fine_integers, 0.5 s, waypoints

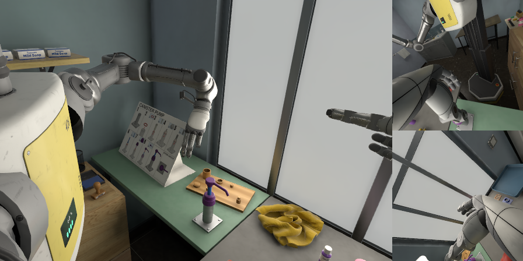R 606 -79 1452, -4 100 -9, 91 -1 -41, 104, tips 9 -10 133, 25 112 135, 7 113 135, -11 113 131. L 432 401 1162, -13 5 -99, 38 92 0, 61, tips 12 -13 134, 26 -90 135, 7 -90 135, -11 -43 71. Base. Camera 238 -372 1598, 25 88 -41, 97 -26 4
60578,-7853,145166,-14380,-9701,-8369,10370,876,-998,13307,2490,11228,13491,653,11271,13534,-1140,11311,13134,43153,40087,116215,-5833,-29475,-375,6084,1234,-1263,13419,2608,-8981,13513,700,-8953,13522,-1073,-4319,7138,0,0,0

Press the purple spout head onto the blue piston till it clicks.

60667,-7868,145114,-14391,-9693,-8363,10370,877,-993,13308,2491,11221,13493,655,11266,13535,-1140,11305,13136,42649,40497,116738,-5123,-29468,-325,6107,1209,-1325,13423,2606,-8998,13514,703,-8923,13524,-1071,-4319,7148,2,2,-2
